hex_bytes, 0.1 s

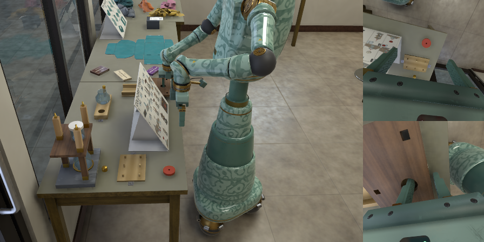R -55 1017 1794, 0 100 0, 100 0 6, 42. L 19 760 1116, 0 100 0, 5 0 -100, 110. Base. Camera 1051, 2 58 82, 100 -3 0

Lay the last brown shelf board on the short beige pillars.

7FE7FD8068037F2800FAE800800800800800800000800800800
